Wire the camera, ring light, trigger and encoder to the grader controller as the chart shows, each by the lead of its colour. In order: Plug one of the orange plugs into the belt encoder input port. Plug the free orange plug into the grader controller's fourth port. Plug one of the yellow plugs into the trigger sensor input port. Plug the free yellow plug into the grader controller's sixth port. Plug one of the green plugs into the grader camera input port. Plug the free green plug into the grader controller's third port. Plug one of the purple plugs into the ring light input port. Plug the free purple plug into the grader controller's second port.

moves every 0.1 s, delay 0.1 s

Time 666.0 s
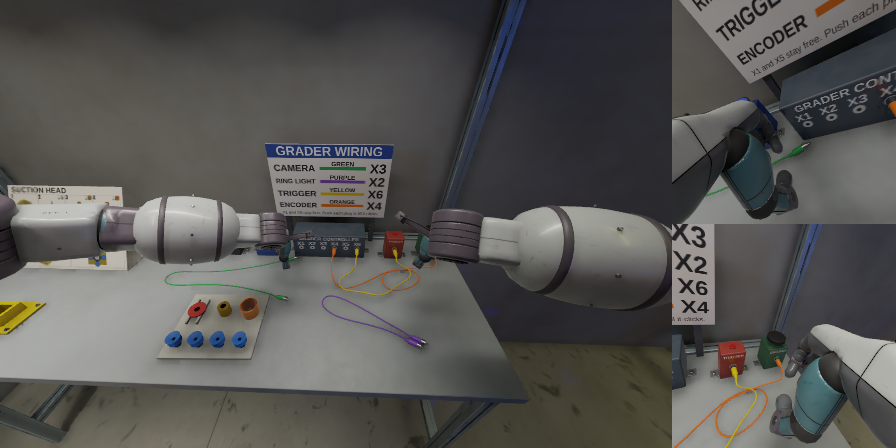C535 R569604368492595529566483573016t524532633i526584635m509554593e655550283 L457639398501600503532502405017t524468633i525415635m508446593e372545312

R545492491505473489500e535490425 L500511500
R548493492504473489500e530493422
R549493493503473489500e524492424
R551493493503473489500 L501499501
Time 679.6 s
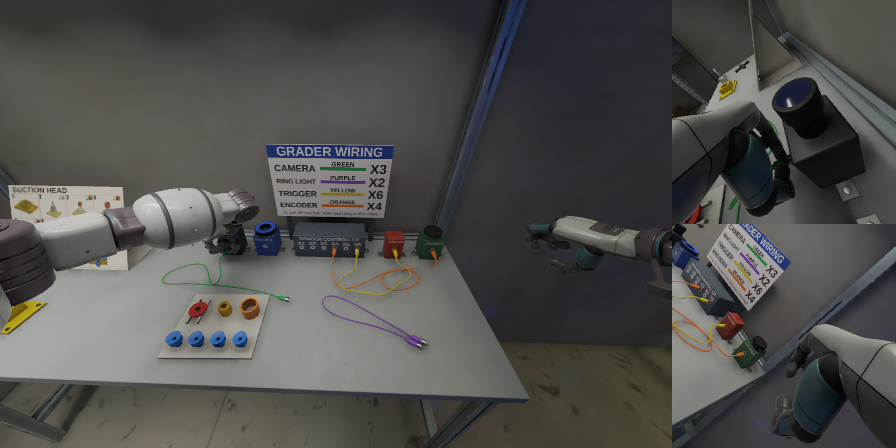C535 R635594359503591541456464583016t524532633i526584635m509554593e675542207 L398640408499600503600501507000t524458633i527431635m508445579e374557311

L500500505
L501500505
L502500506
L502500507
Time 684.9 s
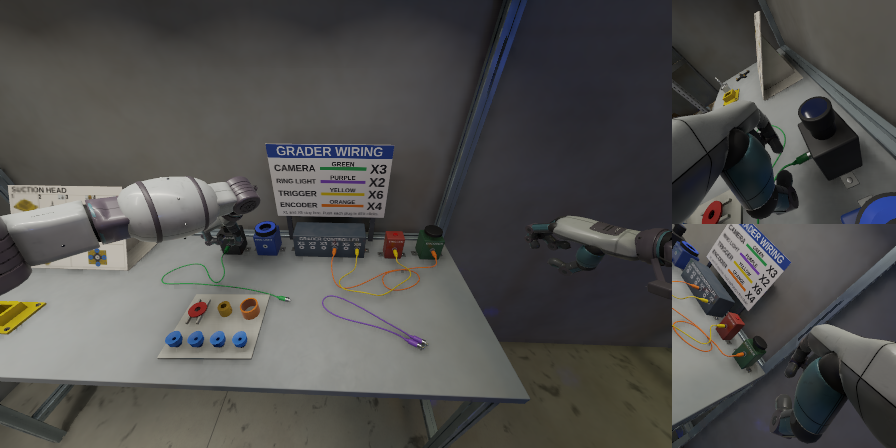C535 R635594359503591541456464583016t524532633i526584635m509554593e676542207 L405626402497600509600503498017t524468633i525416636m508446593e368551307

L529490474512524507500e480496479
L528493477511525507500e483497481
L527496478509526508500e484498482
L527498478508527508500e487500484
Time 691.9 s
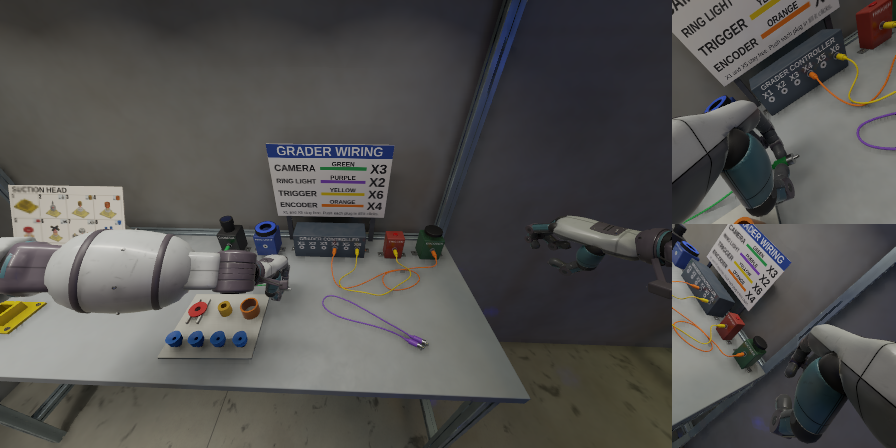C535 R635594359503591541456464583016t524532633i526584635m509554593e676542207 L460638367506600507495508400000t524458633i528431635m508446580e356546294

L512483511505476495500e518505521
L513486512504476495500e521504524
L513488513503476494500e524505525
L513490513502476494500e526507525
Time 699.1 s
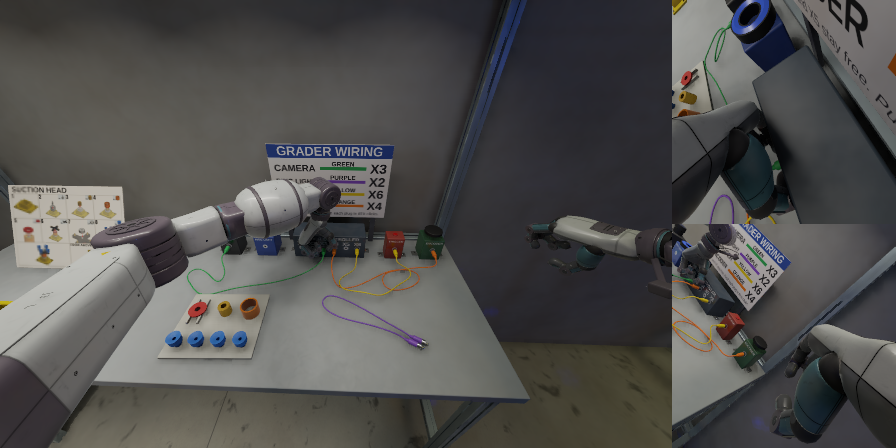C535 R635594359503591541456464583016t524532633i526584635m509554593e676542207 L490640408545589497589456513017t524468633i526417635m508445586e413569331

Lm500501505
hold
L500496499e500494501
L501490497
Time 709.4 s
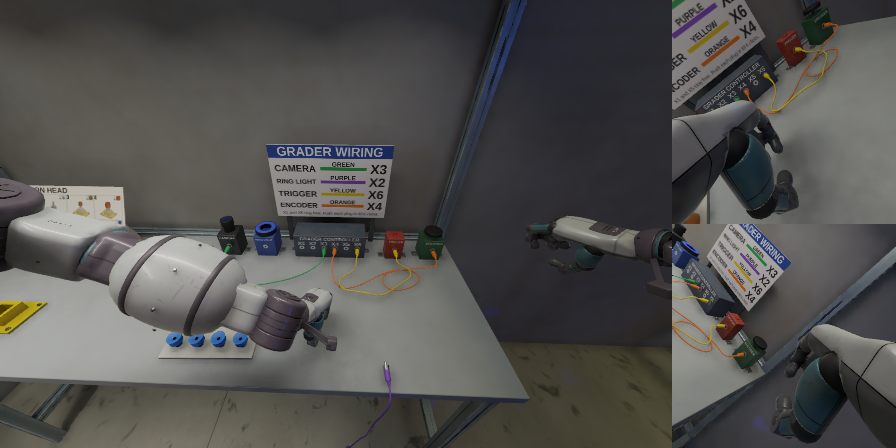C535 R635594359503591541456464583016t524532633i526584635m509554593e676542208 L493642338503600504472505404017t524468634i526415635m509446593e378542316

L546470492514504494500e531509520
L553473492514505493500e539511524
L557479491512506493500e546512526
L560486492506506495500e553507526
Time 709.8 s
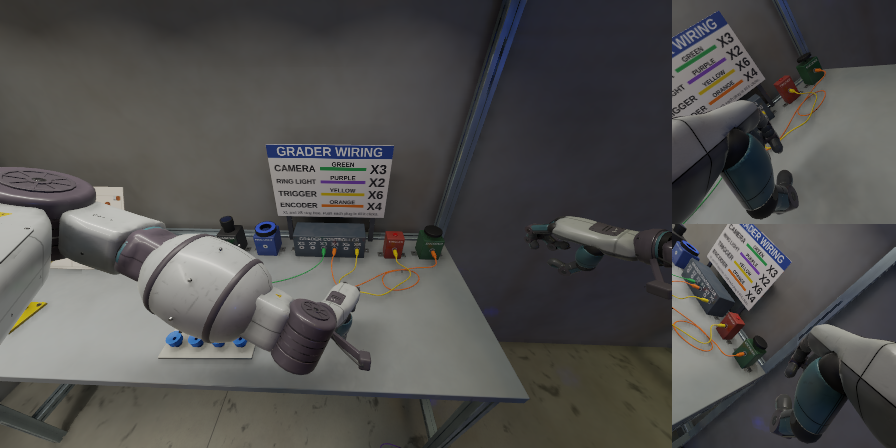C535 R635594359503591541456464583016t524532633i526584635m509554593e676542208 L513630336512597521468524409017t524468634i526415635m509446593e390543324

L562494493499506499500e558502525
L563503495492506504500e563496522
L560512495488505508500e564494519
L552517496487504508500e558497514
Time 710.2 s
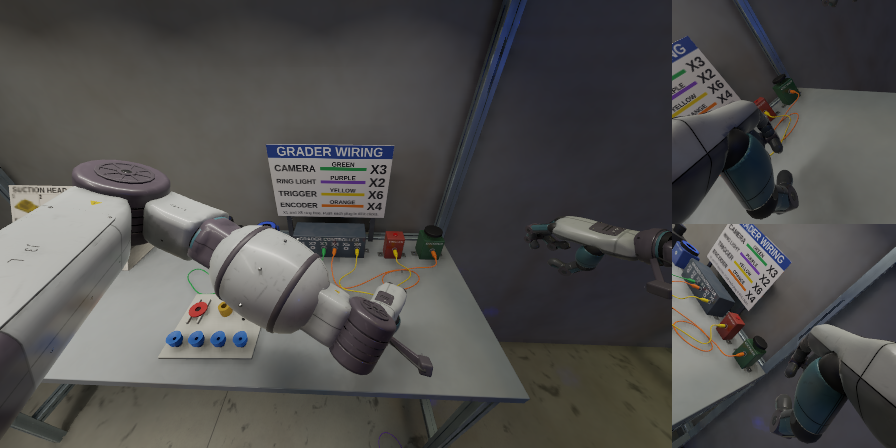C535 R635594359503591541456464583016t524532633i526584635m509554593e676542208 L539629334512598516460520411017t524468634i526415635m509446593e415544335

L542522497489504507500e548504509
L526524499493503505500e533509505
L513523499496501503500e519512502
L504520499i500501500e507513500
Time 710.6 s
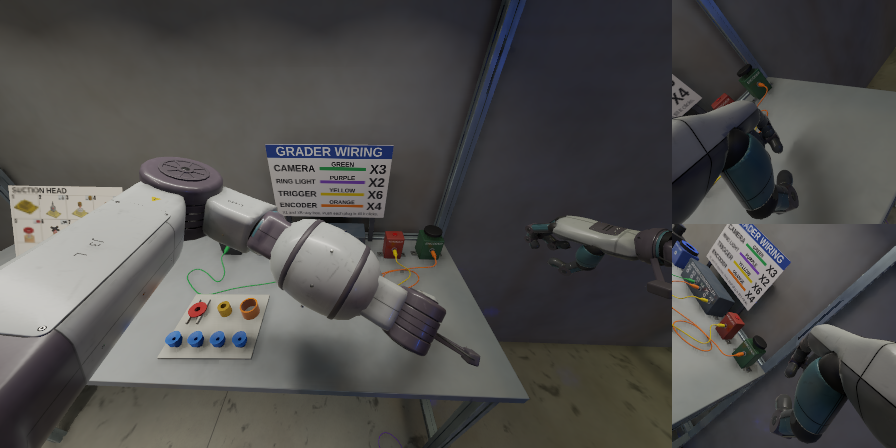C535 R635594359503591541456464583016t524532633i526584635m509554593e675542207 L554638332503600502455503411017t524468634i526415635m509446593e436545339

L501513500
L499507500
hold
hold
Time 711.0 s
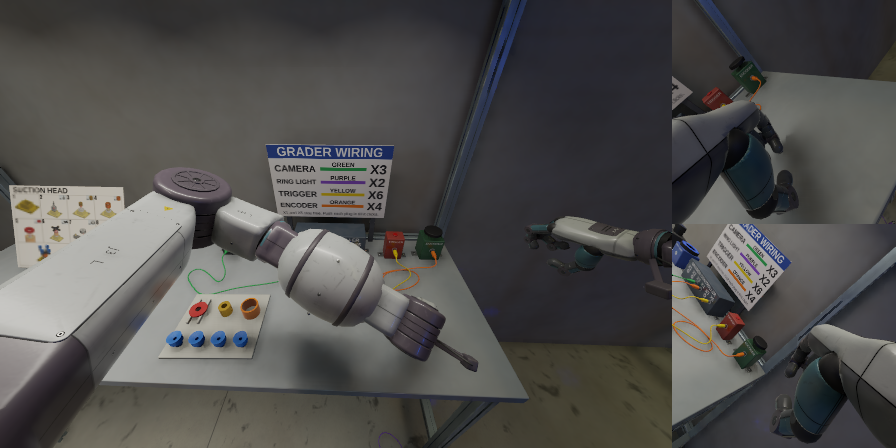C535 R635594359503591541456464583016t524532633i526584635m509554593e676542208 L555644332502600501455502411017t524468634i526416635m509446593e439549340

L500500501
hold
hold
hold
L493498501
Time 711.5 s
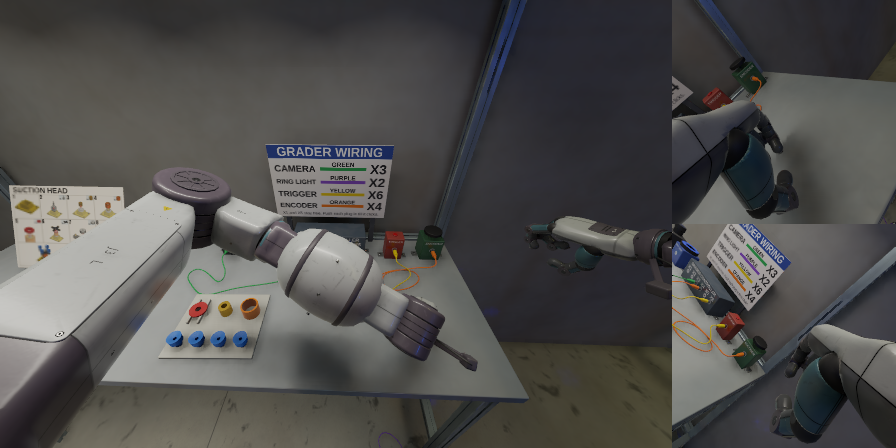C535 R635594359503591541456464583016t524532633i526584635m509554593e676542208 L555644332502600501455502411017t524468634i526416635m509446593e438549340

L484496502501500500500
L472492504502500499500e471491497
L461490505503500499500e460488494
L450486508505500498500e447486489
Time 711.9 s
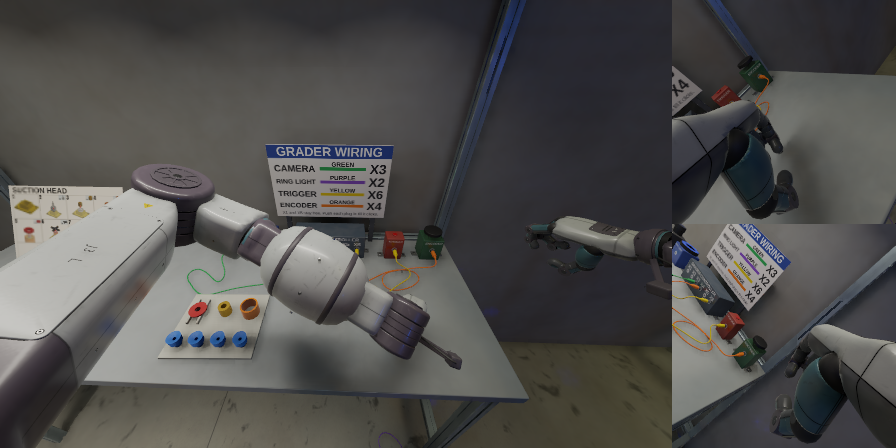C535 R635594359503591541456464583016t524532633i526584635m509554593e675542207 L546641333503600503455504411017t524468634i526416635m509446593e431547339

L442484509506500498500e437485484
L438484509506500499500e433486478
L438484509506500499500e432486472
L438483510507500499500e432484467
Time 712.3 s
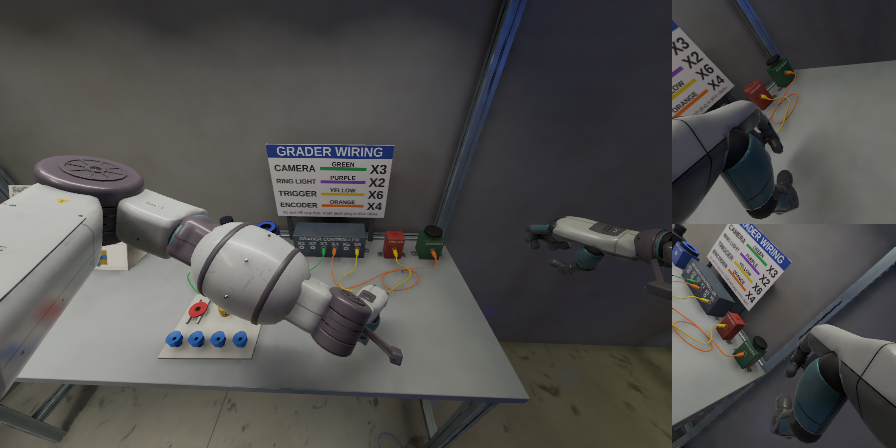C535 R635594359503591541456464582016t524532633i526584635m509554593e676542207 L522634337506599512455514412017t524468634i526416635m509446593e406542332

L438485509506500500500e434486462
L438484509506499501500e435488456
L438482509506499501500e436488449
L438484509505499502500e440489445
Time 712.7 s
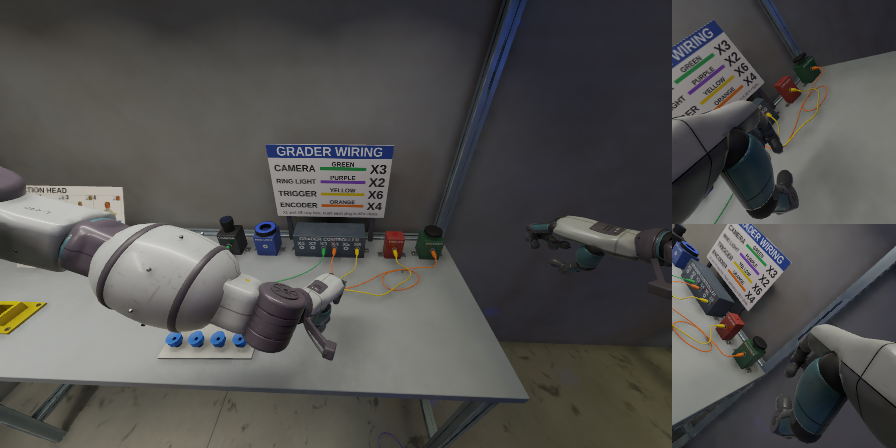C535 R635594359503591541456464582016t524532633i526584635m509554593e676542207 L495627341506597522455523413017t524468634i526416635m509446593e377536315

L438484510504499502500e444489440
L439482510504499502500e448490435
L439483510503500503500e452494431
L438483510502499504500e458497430
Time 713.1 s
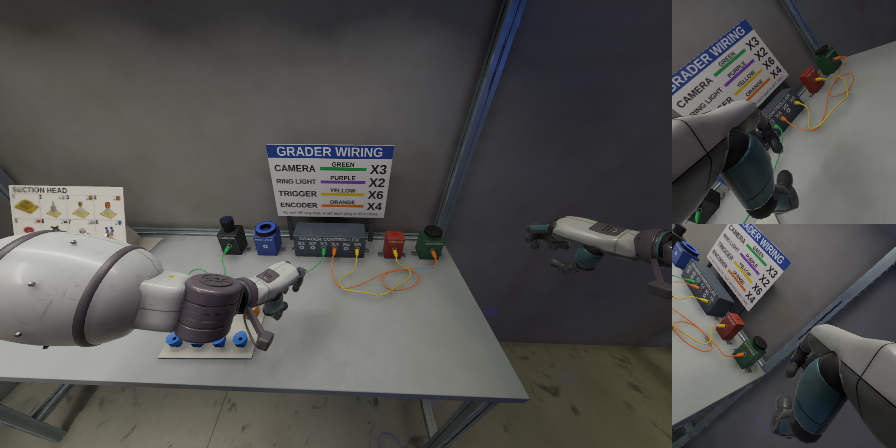C535 R635594359503591541456464582016t524532633i526584635m509554593e676542207 L469620345503596529455527415017t524468634i526416635m509446593e353532289

L438484510502499503500e464505428
L440483510502499503500e468515427
L442484510e475528429
L441483510502499502500e481529431
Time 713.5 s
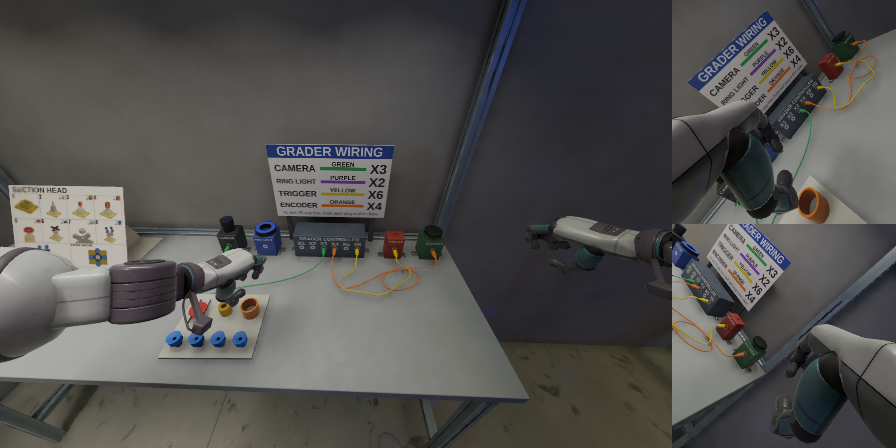C535 R635594359503591541456464583016t524532633i526584635m509554593e676542207 L443612349499595532454528415017t524468634i526416635m509446593e337534258

L438483510
L438483510502500502500
L438483510502500501500
L439484510503500500500
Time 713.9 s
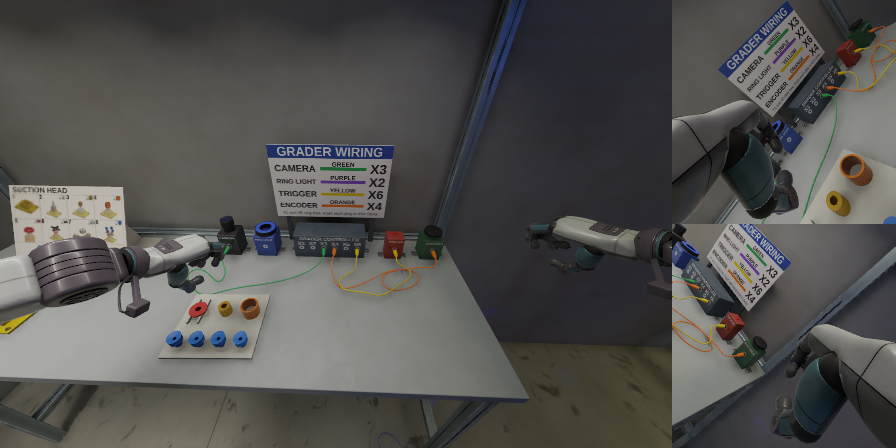C535 R635594359503591541456464583016t524532633i526584635m509554593e676542208 L417605353497594535454529416017t524468634i526416635m509446593e331545231

L440484510503500500500
L444485510503500500500
L450486509e501507479
L458489507502500499500
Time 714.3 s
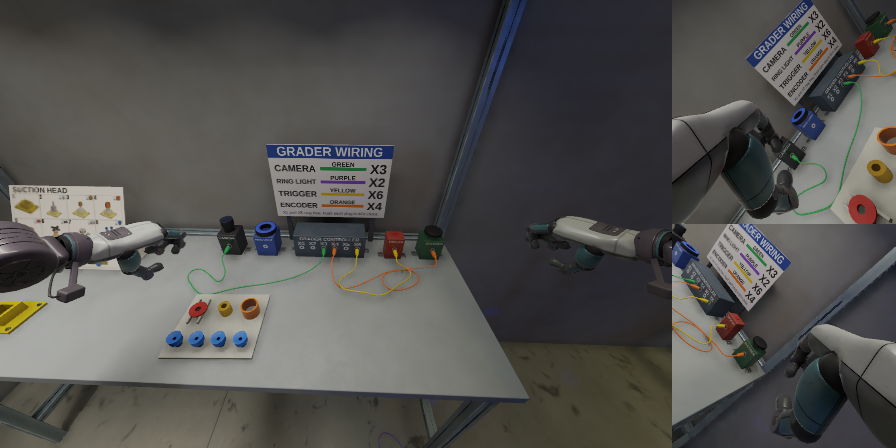C535 R635594359503591541456464583016t524532633i526584635m509554593e676542207 L392598357497592539455533417017t524468634i526416635m509446593e331549215

L467491505
L476494504501500500500
L484495503
L492498502
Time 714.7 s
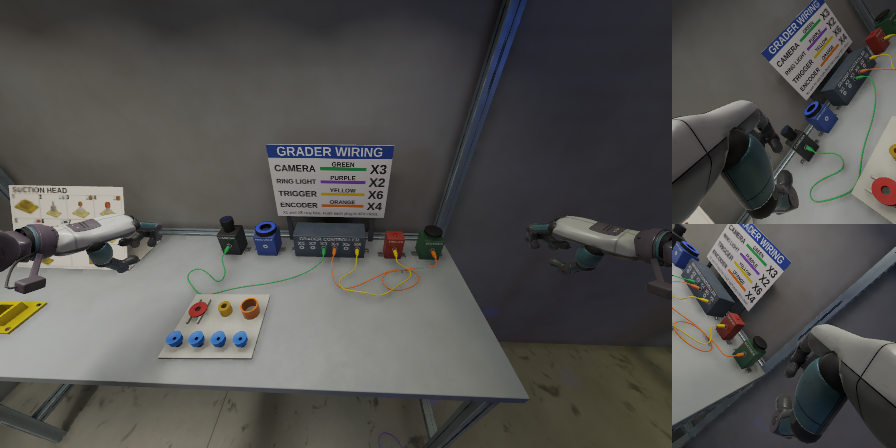C535 R635594359503591541456464583016t524532633i526584635m509554593e676542207 L379595359498591540455535418017t524468634i526416635m509446593e331551210

hold
L500500500
hold
hold
B496502500
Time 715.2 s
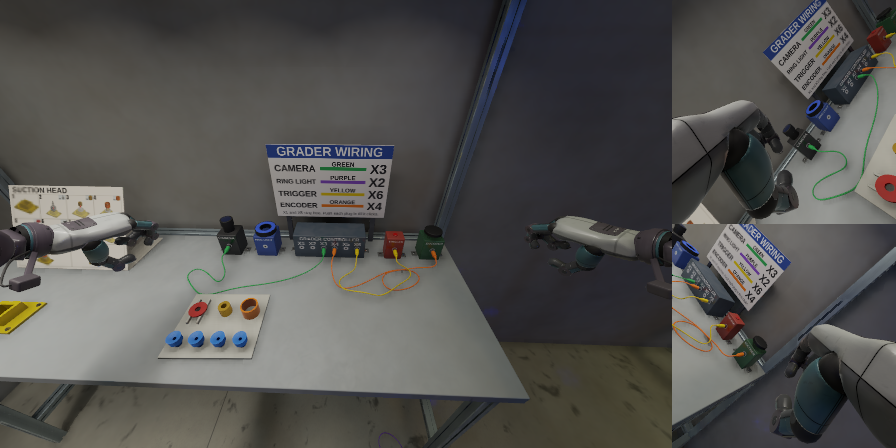C535 R635594359503591541456464583016t524532633i526584635m509554593e676542207 L377594359498591540455535418017t524468634i526416635m509446593e331550210

B490505500
B482508500
B473512500
B465515500
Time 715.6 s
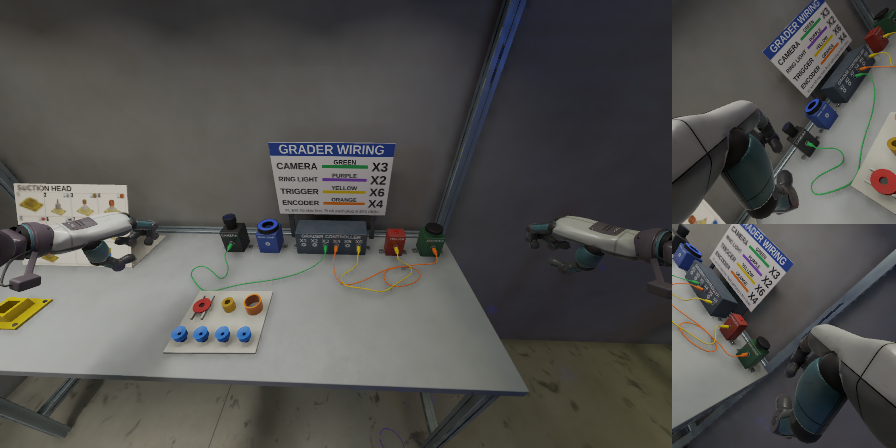C535 R635595359503591541456465583016t524532633i526584635m509554593e676542208 L377594359498592540455535418017t524468634i526416635m509446593e331550210

B458519500
B453521500
B448524500
B443526501
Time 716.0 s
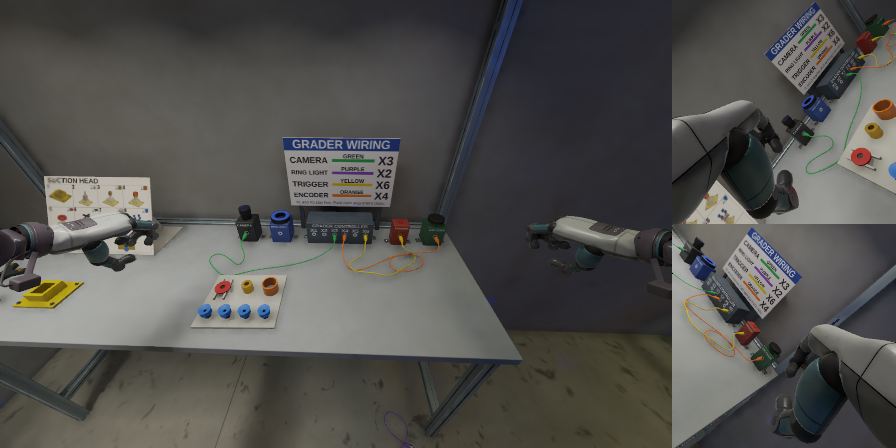C535 R635594359503591541456464583016t524532633i526584635m509554593e677542210 L377594359498592540455535418017t524468634i526416635m509446593e332550212

B439527501
B437528500
B436529500
B435529500
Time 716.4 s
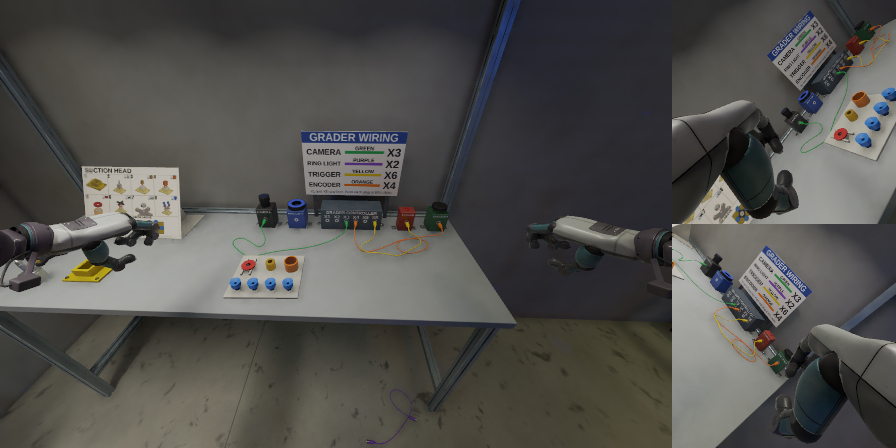C535 R635594359503591541456464583016t524532633i526584635m509554593e677542211 L377594359498591540455535418017t524468634i526416635m509446593e333550213

B435529500
B437529500
B439528500
B443526500
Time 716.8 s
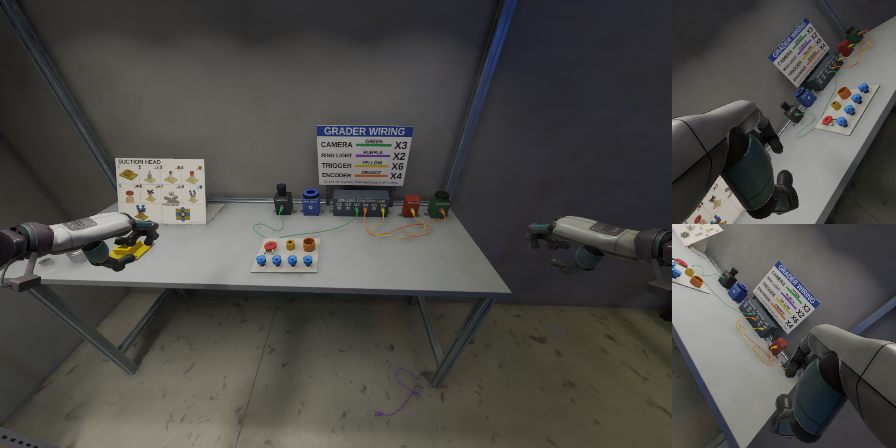C535 R635594359503591541456464583016t524532633i526584635m509554593e677542211 L377594360498591541455535418017t524468634i526416635m509446593e333551213

B447523500
B453521501
B459518501
B466515500
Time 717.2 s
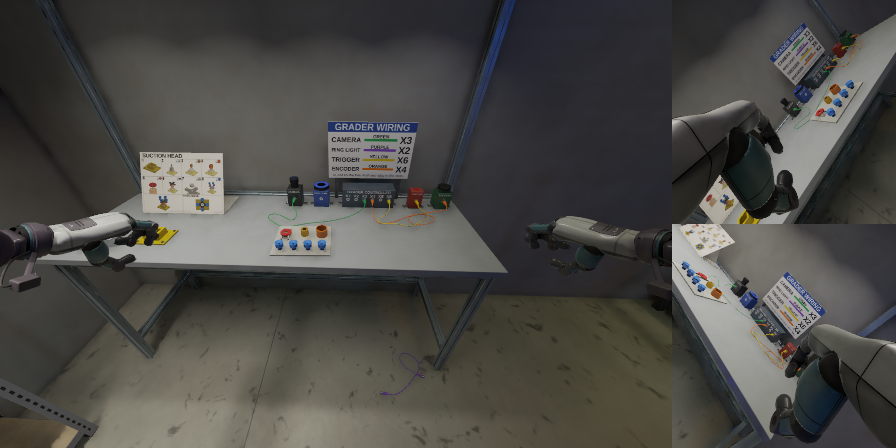C535 R635594359503591541456464582016t524532633i526584635m509554593e677542210 L377594360498591541455536418017t524468634i526416635m509446593e332551213

B473512500
B481509500
B489505500
hold
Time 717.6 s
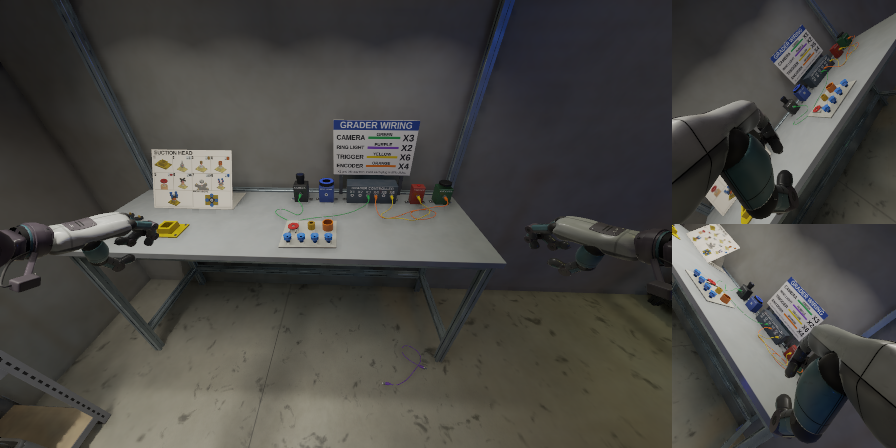C535 R635594359503591541456464582016t524532633i526584635m509554593e676542209 L377594360498591541455536418017t524468634i526416635m509446593e332551211

hold
hold
hold
hold
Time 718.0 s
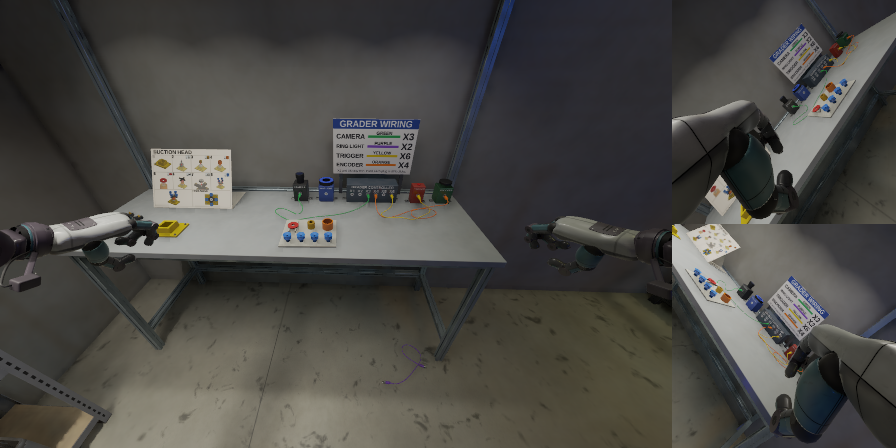C535 R635594359503591541456464583016t524532633i526584635m509554593e675542207 L377594359498592540455535418017t524468634i526416635m509446593e331550209

hold
hold
hold
hold
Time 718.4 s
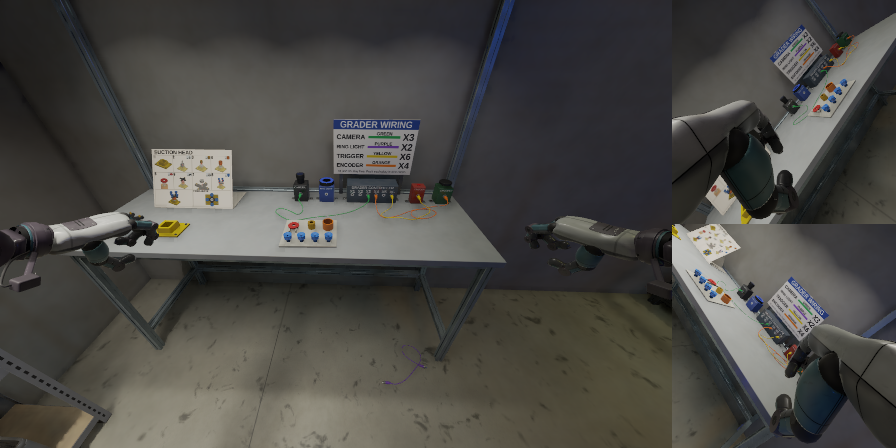C535 R635594359503591541456464583016t524532633i526584635m509554593e676542208 L377594359498591540455535418017t524468634i526416635m509446593e331551210

hold
hold
R500502500 L500502500
R500506500e500502501 L500506500e499499501
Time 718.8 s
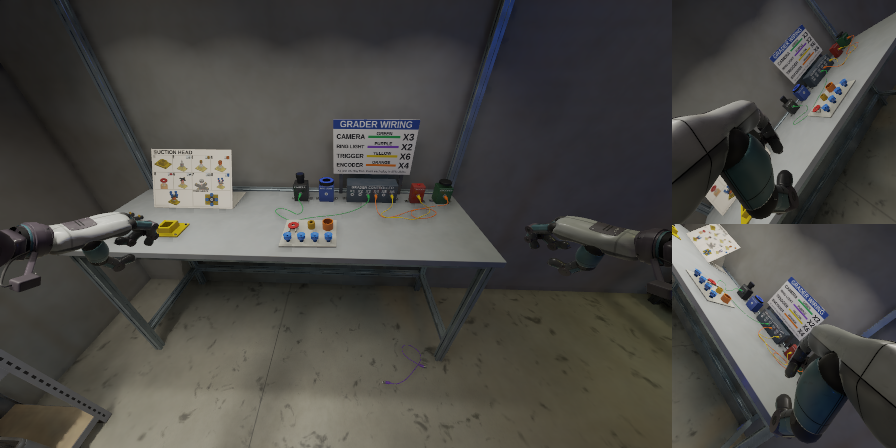C535 R635594359503591541456464583016t524532633i526584635m509554593e676542207 L377594359498591540455535418017t524468634i526416635m509446593e331550210

R500511500499500500500e499504501 L500511500499500500500e499499501
R500514500e499507501 L501514500e499502502
R500516500e499510500 L501516500e501506501
R500518500e499513501 L500518500e501509500
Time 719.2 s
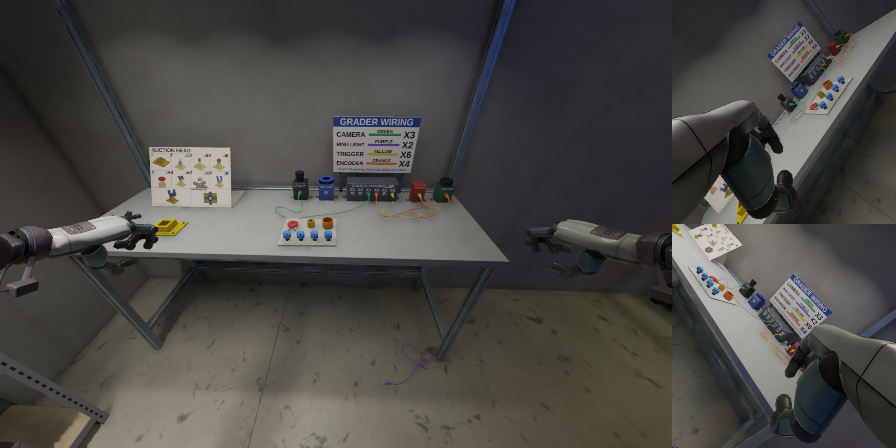C535 R635595356503592540456465583016t524532633i526584635m509554593e675539206 L377595357498592539455534418017t524468634i526416635m509446593e331546208

R499520500e499515501 L499520500e501512500
R500521500e499516500 L500522500e501514500
R500525500e499517501 L501526500e501514501
R500527500e499517502 L501527500e501513502
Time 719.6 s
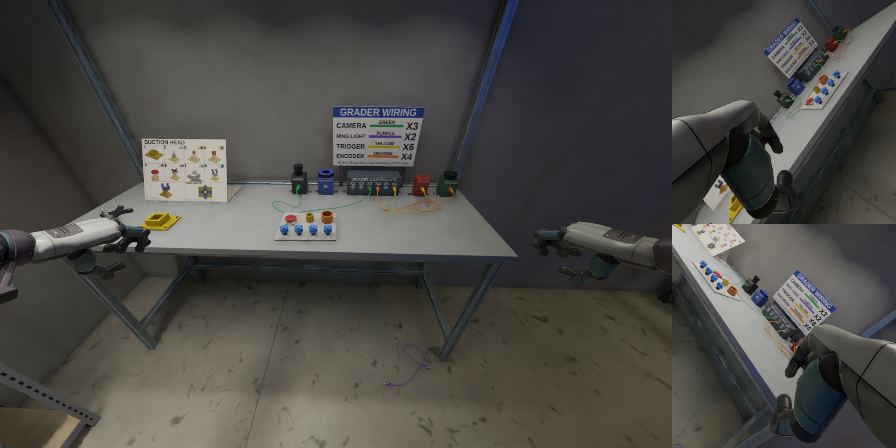C535 R635593351503592540456465583016t524532633i526584635m509554593e675534201 L377593352498592539455534418017t524468634i526416635m509446593e331539203

R500525500e499516501 L500525500e501513501
R500522500e499516501 L499523500500500499500e501514501
R500523500e499516501 L499523500e501514501
R500522500e499516501 L500522500e501515501
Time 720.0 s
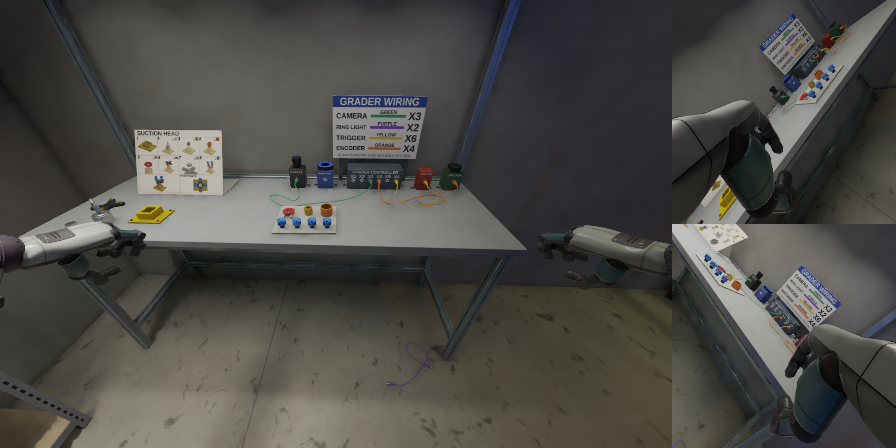C535 R634593348503592540456465583016t524532633i526584635m509554593e675530198 L377593348498592539455534418017t524468634i526416635m509446593e331534200

R500521500e499516501 L501522500e501515501
R500522500e499516501 L500522500e501515501
R500523500e499516501 L500523500e501514501
R500524500e499516502 L500523500e501514501
